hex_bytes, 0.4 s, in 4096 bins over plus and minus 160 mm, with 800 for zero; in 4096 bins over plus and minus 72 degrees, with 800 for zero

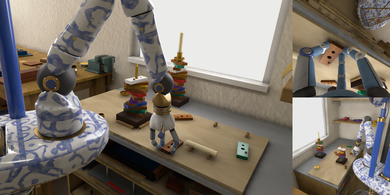R 85 466 734, 9 99 12, -81 0 58, 25, tips 0 -42 149, 7 7 148, -8 6 147. Base. Camera 499, 2 36 93, 100 -5 0

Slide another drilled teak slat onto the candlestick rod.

7DE809777800800800EE0800800800800800800800800800800800800
